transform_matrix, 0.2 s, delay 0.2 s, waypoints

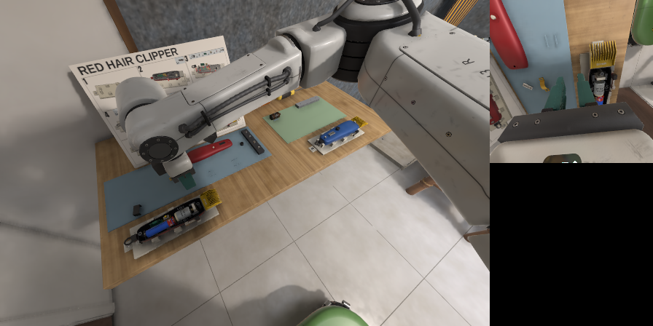R 774 193 920, -1 -1 -100, -100 -9 1, 25. Base. Head -28 54. Camera 506 161 1307, 51 -27 -81, -47 -88 0
matrix: 0.088 -0.996 -0.009 0.774 -0.996 -0.088 -0.006 0.193 0.005 0.009 -1.000 0.920; gripper: 0.025
base: 0.000 0.000 0.000
head: -0.488 0.950

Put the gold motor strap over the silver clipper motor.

matrix: 0.140 -0.990 0.003 0.848 -0.990 -0.140 -0.003 0.226 0.003 -0.003 -1.000 0.905
base: -0.001 0.000 0.000
